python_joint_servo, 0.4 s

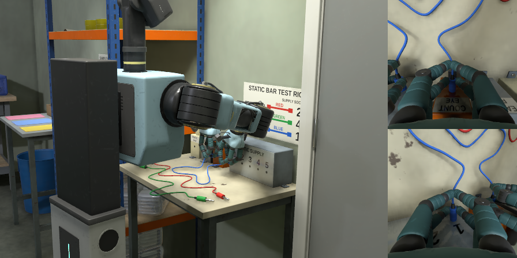R joints 75 -3 -80 50 85 -70 -32, 551 110 877, 1 37 -93, 16 92 37, 0, tips 18 -1 130, 19 7 132, -19 14 131, -19 -11 131. L joints 63 30 -56 69 62 -100 -69, 570 223 878, -4 0 -100, 16 99 0, 0, tips 19 2 130, 19 -7 132, -19 -12 131, -19 12 131. Torso joints 683. Base. Camera -644 -986 1326, 67 72 -20, 73 -68 1
right.servo_j([1.304, -0.052, -1.402, 0.866, 1.483, -1.225, -0.555])
right.gripper.move(0.000)
right.move_thumb(0.018, -0.001, 0.130)
right.move_index(0.019, 0.007, 0.132)
right.move_middle(-0.019, 0.014, 0.131)
right.move_ring(-0.019, -0.011, 0.131)
left.servo_j([1.096, 0.520, -0.982, 1.207, 1.077, -1.747, -1.204])
left.gripper.move(0.000)
left.move_thumb(0.019, 0.002, 0.130)
left.move_index(0.019, -0.007, 0.132)
left.move_middle(-0.019, -0.012, 0.131)
left.move_ring(-0.019, 0.012, 0.131)
torso.move(0.683)
base.move(0.000, 0.000, 0.000)

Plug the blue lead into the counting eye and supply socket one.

right.servo_j([1.306, -0.054, -1.400, 0.861, 1.484, -1.227, -0.557])
right.gripper.move(0.005)
right.move_thumb(0.018, -0.017, 0.131)
right.move_index(0.019, 0.016, 0.130)
right.move_middle(-0.019, 0.016, 0.130)
right.move_ring(-0.019, -0.016, 0.130)
left.servo_j([1.102, 0.512, -0.986, 1.195, 1.076, -1.753, -1.207])
left.gripper.move(0.005)
left.move_thumb(0.019, 0.017, 0.130)
left.move_index(0.019, -0.015, 0.130)
left.move_middle(-0.019, -0.016, 0.130)
left.move_ring(-0.019, 0.016, 0.130)
base.move(-0.001, 0.000, 0.001)
